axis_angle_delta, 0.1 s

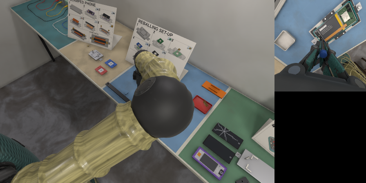R 733 -323 96, -1 0 -100, -96 -29 1, 8. Base. Camera 218 -550 856, 52 26 -81, 44 -90 -1

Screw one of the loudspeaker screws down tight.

position: 0.4 0.0 -0.1; rotation: 0.00 0.00 -1.00 9.5; gripper: 0.7
base: 0.0 0.0 0.0
